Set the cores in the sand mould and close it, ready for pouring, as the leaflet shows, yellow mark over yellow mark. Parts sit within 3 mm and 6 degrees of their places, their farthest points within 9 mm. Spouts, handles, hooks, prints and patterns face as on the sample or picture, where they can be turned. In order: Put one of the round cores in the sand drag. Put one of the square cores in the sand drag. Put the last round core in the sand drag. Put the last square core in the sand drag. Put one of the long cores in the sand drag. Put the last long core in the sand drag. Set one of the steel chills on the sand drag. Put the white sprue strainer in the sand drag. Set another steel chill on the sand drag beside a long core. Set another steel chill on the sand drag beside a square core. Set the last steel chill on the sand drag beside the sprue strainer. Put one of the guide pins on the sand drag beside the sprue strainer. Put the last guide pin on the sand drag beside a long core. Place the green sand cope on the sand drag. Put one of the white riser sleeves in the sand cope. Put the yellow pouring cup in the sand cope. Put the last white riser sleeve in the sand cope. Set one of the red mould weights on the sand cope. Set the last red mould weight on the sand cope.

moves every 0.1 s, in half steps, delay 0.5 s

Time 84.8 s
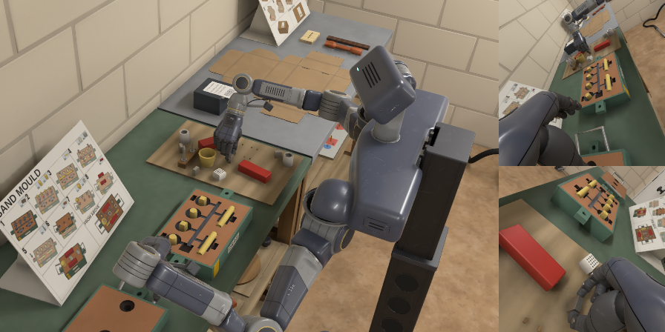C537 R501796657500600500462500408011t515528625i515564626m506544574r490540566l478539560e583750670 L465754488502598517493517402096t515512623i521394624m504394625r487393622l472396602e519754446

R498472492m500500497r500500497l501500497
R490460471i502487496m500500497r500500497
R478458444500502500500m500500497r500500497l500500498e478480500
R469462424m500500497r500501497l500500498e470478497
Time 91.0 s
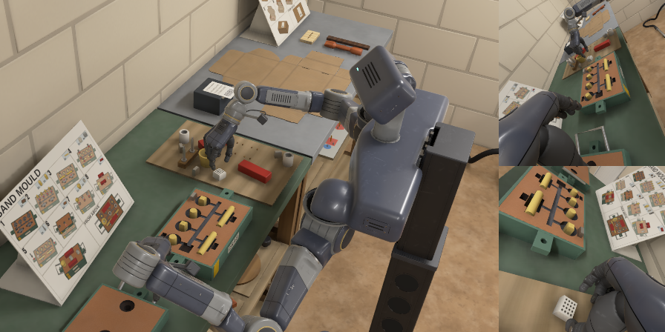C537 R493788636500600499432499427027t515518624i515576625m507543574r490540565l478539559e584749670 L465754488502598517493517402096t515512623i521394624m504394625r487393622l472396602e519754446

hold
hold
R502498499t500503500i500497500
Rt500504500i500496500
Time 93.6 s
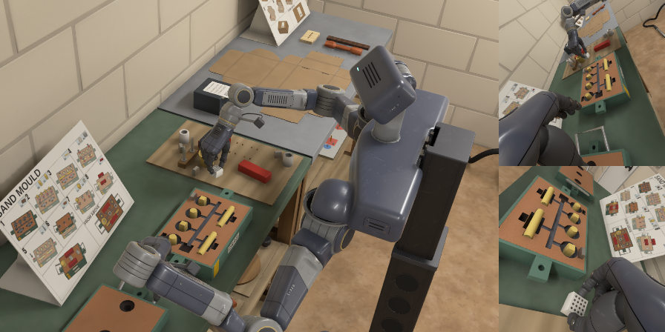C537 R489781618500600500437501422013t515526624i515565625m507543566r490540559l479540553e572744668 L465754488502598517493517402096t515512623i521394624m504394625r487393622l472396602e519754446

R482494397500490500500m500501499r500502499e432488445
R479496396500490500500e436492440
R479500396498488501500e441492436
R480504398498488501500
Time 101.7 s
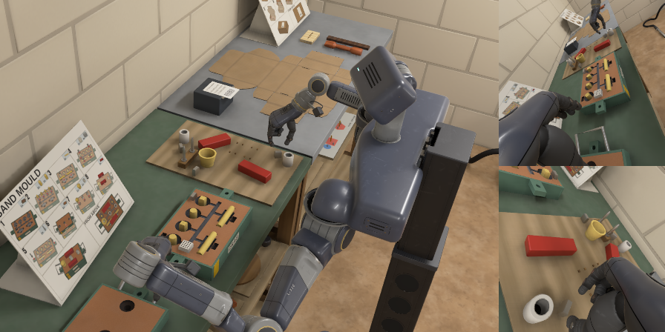C537 R541787667501600500402500479020t515522624i515571626m507544574r490540566l479539559e640751660 L465754488502598517493517402096t515512623i521394624m504394625r487393622l472396602e518754446

R502530499
R501516502
R502504499
hold
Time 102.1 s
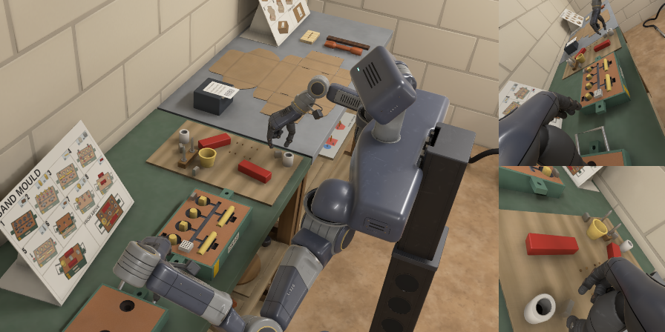C537 R541791667500600500402500479020t515522624i515571626m507544574r490540566l479539559e640754659 L465754488502598517493517402096t515512623i521394624m504394625r487393622l472396602e519754446

Rt500504500i500494499
Rt500505500
Ri500494500
Rt500504500i500496500
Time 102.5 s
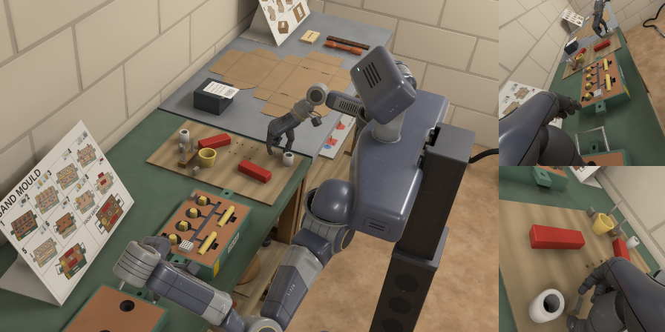C537 R541796667500600500402500479020t515522624i515571626m507544574r490540566l479539559e640756658 L465754488502598517493517402096t515512623i521394624m504394625r487393622l472396602e519754446

Rt500503500i500496500
Rt500504500i500495500
Rt500504499i500495499
Rt501509498i502491497m500500497r500500497l500500498
R502496499t501514496i502486495l501500497
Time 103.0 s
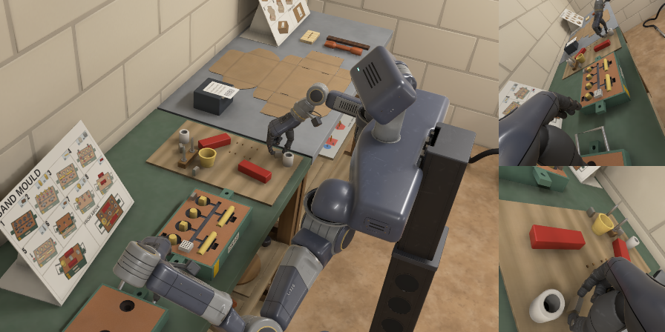C537 R541796667500600500402500479013t515527624i515565625m507544574r490540566l479539559e640756658 L465754488502598517493517402096t515512623i521394624m504394625r487393622l472396602e519754446

R501476497i502487496m500500497r500500497
R497454490500496500500t501515496i502487496m500500497r500500497l501501497e496472515
R489438470500490500500m500500497r500500497e488464524
R481432445500484500500i502486496m500500497r500500497l500500498e477464530
R473442424500478500500m500500497r500500497l500500498e464470531
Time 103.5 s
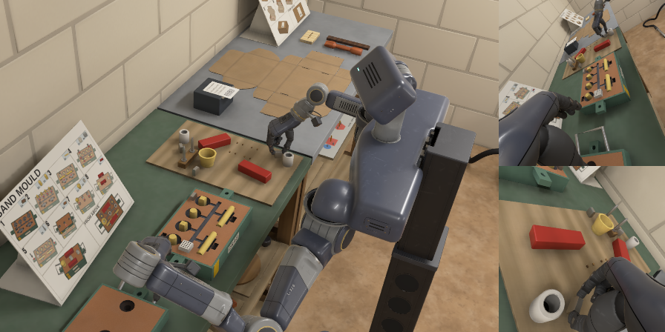C537 R541796667500600500402500479010t515528624i516563625m507544573r490540564l478539558e640756658 L465754488502598517493517402096t515512623i521394624m504394625r487393622l472396602e519754446

R468456413500474500500e452476533
R463468409500472500500m500500497r500501498l500501498e444478535
R463478404498472501500e433484531
R463484404498472501500m500500497r500501498l500501498e425486529
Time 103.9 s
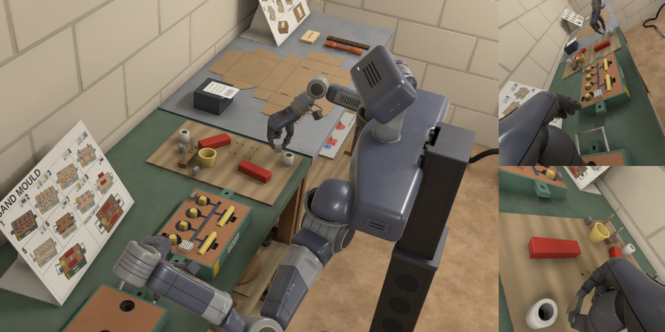C537 R539785662500600500403500474009t515529624i516562625m507544569r490540561l479540555e638749662 L465754488502598517493517402096t515512623i521394624m504394625r487393622l472396602e519754446

R463490404500472500500e417490526
R465494403500470500500e408488522
R465496403499470503500m500501499r499502499l500501500e403490513
R463500404498472501500e398492506
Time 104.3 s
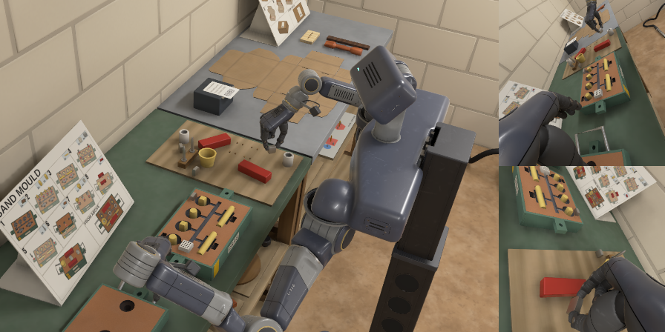C537 R531776643500600501411500455009t515529624i515562625m507544565r490541558l479540552e625744670 L465754488502598517493517402096t515512623i521394624m504394625r487393622l472396602e519754446

R463502404500472500500e392492498
R463506404500472500500e392496489
R463510404498472501500e393502478
R466512405499472503500e398502471
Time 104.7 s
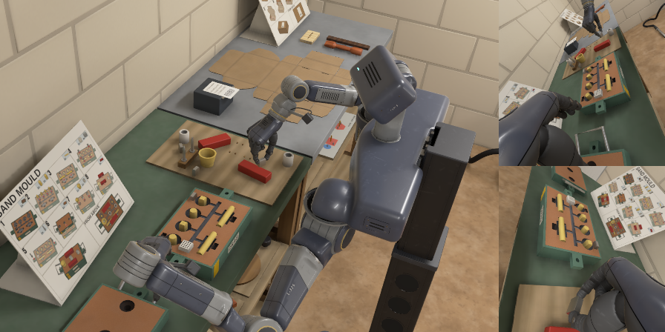C537 R523774621500600501423501436009t515529624i515562625m507544563r490541556l478541551e605741674 L465754488502598517493517402096t515512623i521394624m504394625r487393622l472396602e519754446

R468516409499472503500e402502462
R471520420500476500500e415504460
R476522434498480501500e434512462
R486524458498486501500
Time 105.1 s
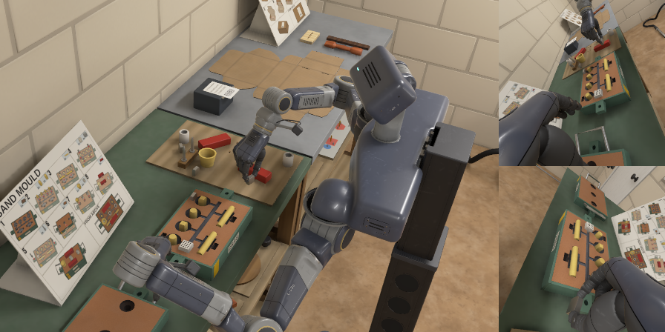C537 R514775599501600501439501421010t515529624i515562625m507545563r490543556l478542551e580740672 L465754488502598517493517402096t515512623i521394624m504394625r487393622l472396602e519754446

R495526480
R499516494499498503500
hold
hold
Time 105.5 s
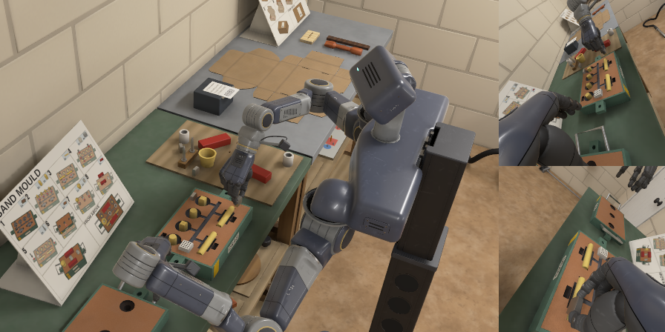C537 R506780580501600501455501410010t515529624i515562625m507545563r490543556l478542551e562741663 L465754488502598517493517402096t515512623i521394624m504394625r487393622l472396602e519754446

hold
hold
R505500502500502500500
R508502503
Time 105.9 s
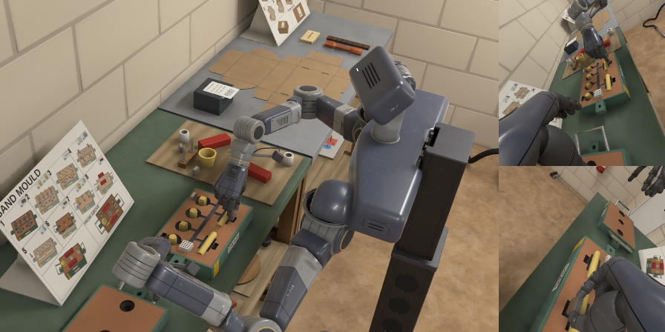C537 R505784576500600500460500408010t515529624i515562625m507545563r490543556l478542551e559743661 L465754488502598517493517402096t515512623i521394624m504394625r487393622l472396602e519754446

R505506502500502500500
R503508501
R503508501
R503508501
R503508501
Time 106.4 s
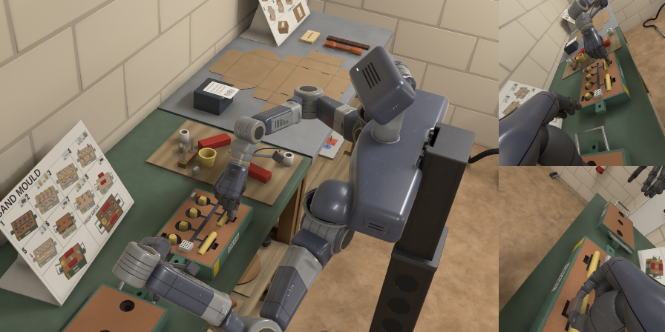C537 R505784576500600500459500409010t515529624i515562625m507545563r490543556l478542551e560743662 L465754488502598517493517402096t515512623i521394624m504394625r487393622l472396602e519754446

R503508501
R503508501
R503508501
hold
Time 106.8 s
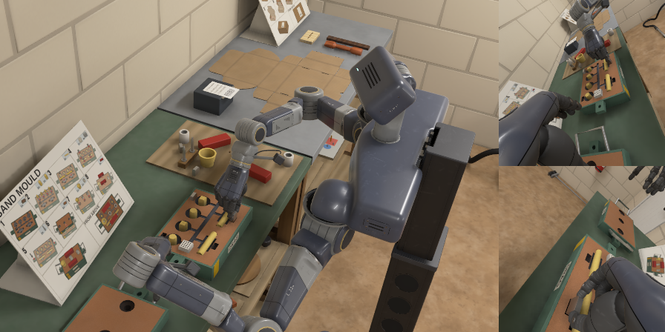C537 R505786576500600500459500409010t515529624i515562625m507545563r490543556l478542551e560745662 L465754488502598517493517402096t515512623i521394624m504394625r487393622l472396602e519754446

hold
R503502501t502511497i502490497
Rt501504499i501496499
Rt500499500i500501500
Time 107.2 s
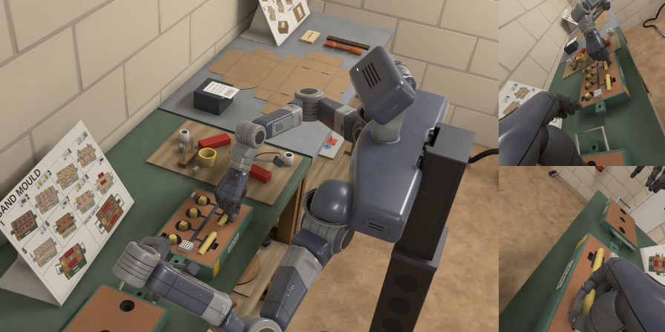C537 R505788576500600500459500409010t515529624i515562625m507545563r490543556l478542551e561746662 L465754488502598517493517402096t515512623i521394624m504394625r487393622l472396602e519754446

Rt500498500i500502500
Rt500497500i500503500
Rt500496500i500504500
Rt500496500i499507500m500499505r500498504l501498503
Rt500499500i499508500m500498507r500499504l500499503
Ri499507500m499499508r500498507l500499504
Rm499500506l500499502
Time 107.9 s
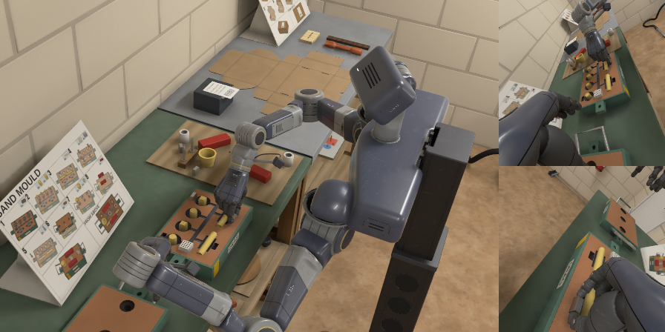C537 R505789576500600500459500409014t515526624i516564625m507545563r490543556l478542551e561746662 L465754488502598517493517402096t515512623i521394624m504394625r487393622l472396602e519754446

R503496501t500499500i500504500m500500504r500499505l500500502
R501480502m500500502r500500502l501498503
R501464506500504500500i500499500m500500502r500500502e498476505
R494464519500514500500i500497500l501499503
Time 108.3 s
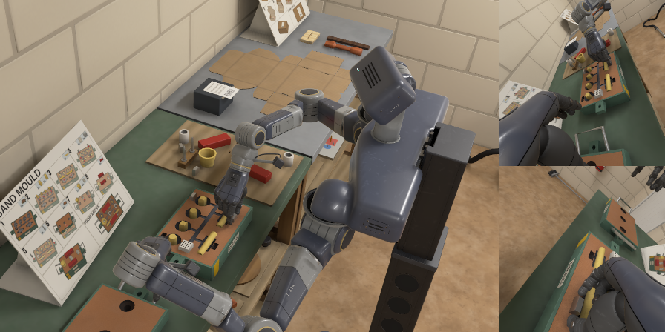C537 R505789576500600500459500409019t515523624i515571625m507543569r490541561l478541554e561746662 L465754488502598517493517402096t515512623i521394624m504394625r487393622l472396602e519754446

R488472533500524500500
R483478542500532500500
R479482548500536500500
R478484549501536502500
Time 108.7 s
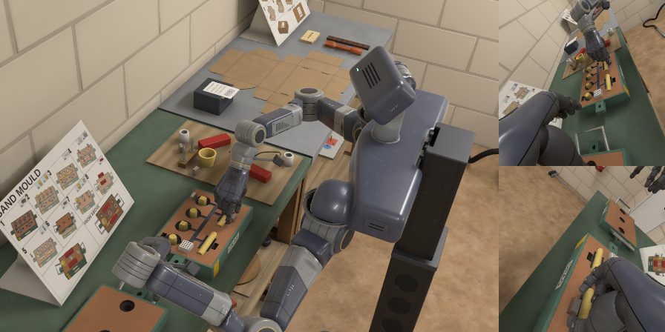C537 R505785576500600500458500409021t515522624i515574625m506543573r490540565l479539558e560743662 L465754488502598517493517402096t515512623i521394624m504394625r487393622l472396602e519754446

R478486549501536502500e521480514
R478488549500538500500e517480512
R478488549500538500500e517484512
R478490549500536500500e513484509
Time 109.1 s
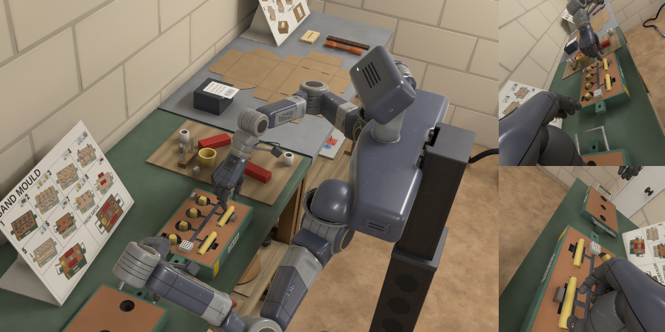C537 R501780585500600500438500421020t515522624i515572625m506543574r490540566l479539559e565740665 L465754488502598517493517402096t515512623i521394624m504394625r487393622l472396602e519754446

R479490548500536500500e510484506
R479490548500538500500
R478490549501538502500
R479492551501536502500
